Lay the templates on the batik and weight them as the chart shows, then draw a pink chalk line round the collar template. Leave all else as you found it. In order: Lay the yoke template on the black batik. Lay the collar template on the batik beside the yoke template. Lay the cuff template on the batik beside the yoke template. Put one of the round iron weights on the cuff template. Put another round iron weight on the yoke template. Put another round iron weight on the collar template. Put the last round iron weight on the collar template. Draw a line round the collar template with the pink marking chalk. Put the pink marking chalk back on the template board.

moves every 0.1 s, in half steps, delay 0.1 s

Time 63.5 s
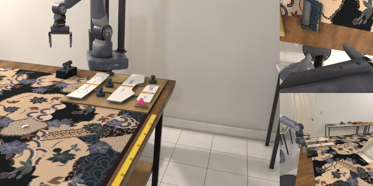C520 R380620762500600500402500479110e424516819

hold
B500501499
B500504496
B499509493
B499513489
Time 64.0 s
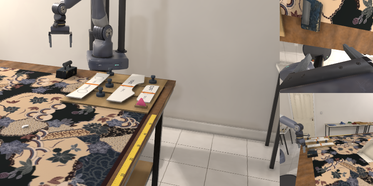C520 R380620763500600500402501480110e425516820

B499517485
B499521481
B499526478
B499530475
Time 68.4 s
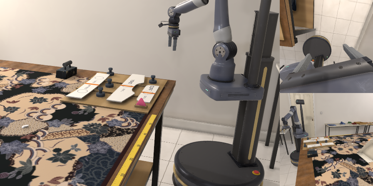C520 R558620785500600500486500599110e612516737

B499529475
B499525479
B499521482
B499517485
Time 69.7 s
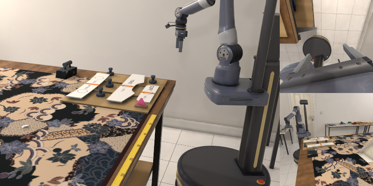C520 R566620777500600500495500600110e615516725

B506510500
B510518500
B513524500
B516530500
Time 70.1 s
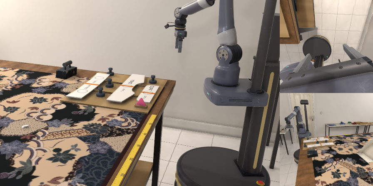C520 R563620772500600499495501600110e612516718

B519536499
B522542499
B524546500
B527550500
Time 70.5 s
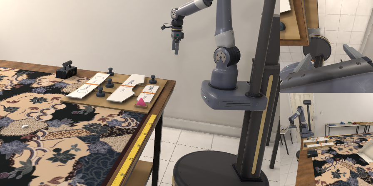C520 R554620753500600499496501600110e603516700

B529554500
B531558499
B532560499
B533562499
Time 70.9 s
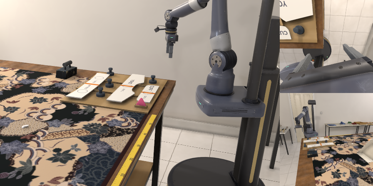C520 R542620728500600500496500600110e591516675

B534564500
B534564500
B534564500
B534562499
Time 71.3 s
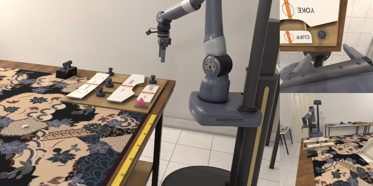C520 R529620699500600500496500600110e578516646

B533560499
B531558499
B529556500
B528553500
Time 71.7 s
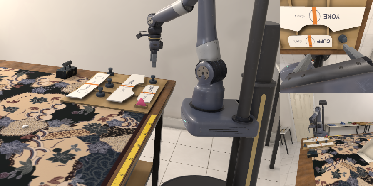C520 R516620673500600500496500600110e565516620

B525548500
B522542499
B520537499
B518532500
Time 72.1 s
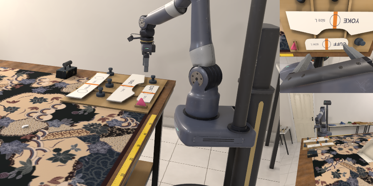C520 R508620656500600500496500600110e556516601

B514526500
B510519500
B507513500
hold
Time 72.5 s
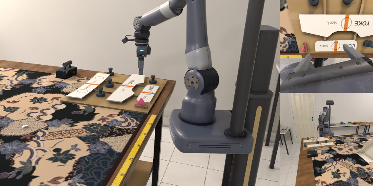C520 R503620645500600500496500600110e552516592

hold
hold
hold
hold
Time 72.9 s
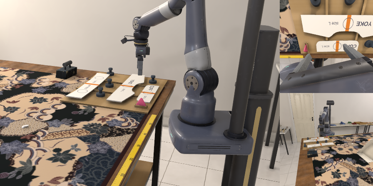C520 R503620645500600500496500600110e552516592

R497504508500514500480
R491510518500530500500
R484518533500554500500
R479524546500574500500
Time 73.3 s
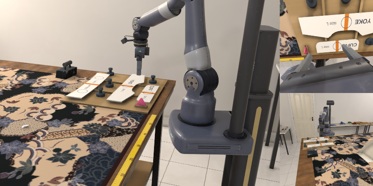C520 R501621648500600499512500599094e549518596

R477530553500586500500
R476530555500590500500
R474530554502592501500
R474530554502594501500
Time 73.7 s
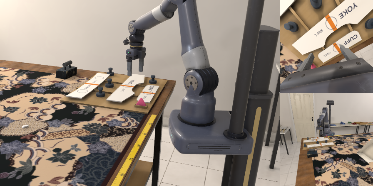C520 R496628659501600499569500572090e541523606

R476532555499592502500
R476532555499590502500
R477538553502590501500
R476544549502584501500
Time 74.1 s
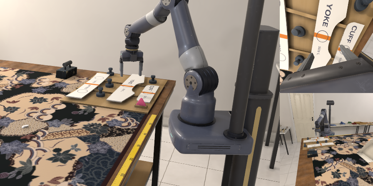C520 R490636672500600499600500504090e534530617

R483542534500558500500
R492532516500530500500
R498518506502512501500
hold
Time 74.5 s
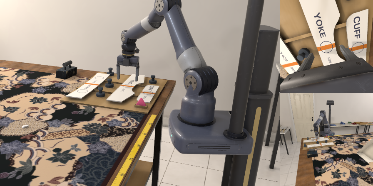C520 R487643677500600499597500475090e530535623

hold
hold
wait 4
R503498499
hold
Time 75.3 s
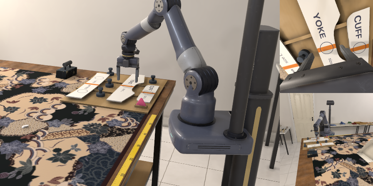C520 R487644677500600500597500475090e530535623

hold
hold
R501516498
R501534498
R501540498
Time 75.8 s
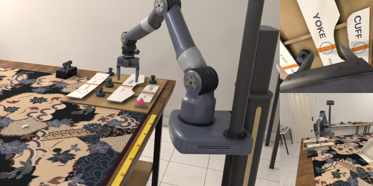C520 R487647677500600500597500475090e529537624

R501534498
R501518498500502500500
hold
hold
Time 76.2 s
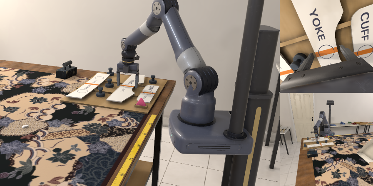C520 R487652677500600500597500474090e528539625

R500500500500500500460
R500500500500500500460
R501500498500500500460
R503498499500500500460
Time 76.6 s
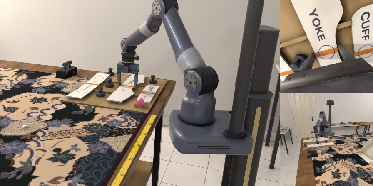C520 R487652677500600500597500474074e528539626

R501498498500500500460
R501498498500500500490
R501498498500500500490
R500498500500500500490
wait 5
R503480499
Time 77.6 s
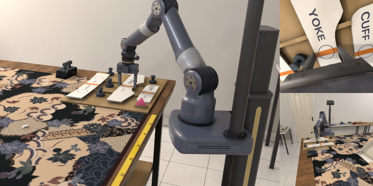C520 R487652677500600500597500474074e528539626

R500462494500496500500
R494442475500484500500
R484430450500468500500
R477444424500450500500
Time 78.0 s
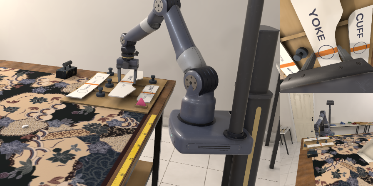C520 R486641672500600500599500486074e530533619

R473468405500440500500
R469486397500436500500
R467492397500434500500
R469496397500434500500
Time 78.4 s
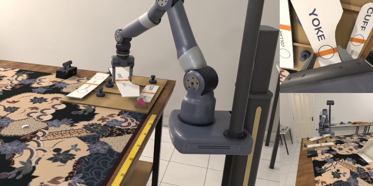C520 R479637648500600500592500540074e531527606

R469496397500434500500
R468498395498434499500
R468498399498434499500
R468498399499434502500
